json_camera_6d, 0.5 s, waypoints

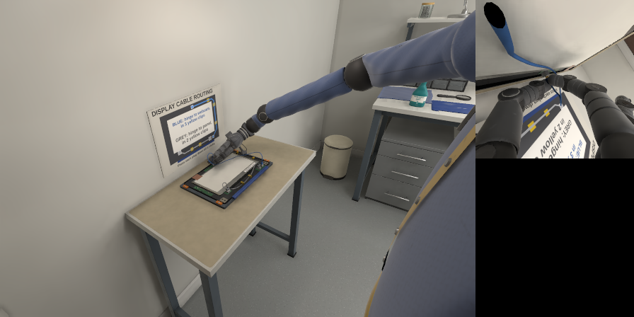R -119 5 1150, -74 64 -20, 24 -2 -97, 53, tips 0 -16 178, 15 -2 167, -15 122 159. Base. Camera 1468, -5 -85 -52
{"arm": {"position": [-0.119, 0.005, 1.150], "rotation": [0.625, 0.769, 0.136, 0.240, -0.024, -0.970], "gripper": 0.053, "thumb": [0.000, -0.016, 0.178], "index": [0.015, -0.002, 0.167], "middle": [-0.015, 0.122, 0.159]}, "base": [0.000, 0.000, 0.000]}

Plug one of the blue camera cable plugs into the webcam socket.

{"arm": {"position": [-0.119, 0.008, 1.152], "rotation": [0.626, 0.768, 0.134, 0.239, -0.026, -0.971], "gripper": 0.039, "thumb": [0.000, -0.007, 0.175], "index": [0.015, -0.014, 0.160], "middle": [-0.015, 0.122, 0.159]}, "base": [0.000, 0.000, -0.001]}
